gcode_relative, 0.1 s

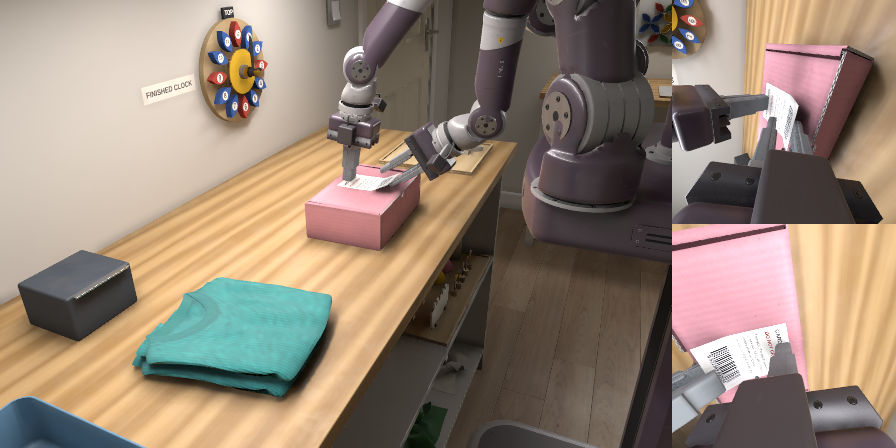R 513 -31 90, 13 0 -99, 99 2 13, 0. L 418 -31 102, 81 2 -59, -59 0 -81, 22. Base. Camera 46 940 492, 41 -80 -43, -89 -45 -3

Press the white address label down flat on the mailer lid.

T1 G91 G1 X-13.8 Y-0.2 Z1.7
T2 G91 G1 X-4.2 Y0.0 Z0.0 A0.0 B1.6 C0.0 S22.3
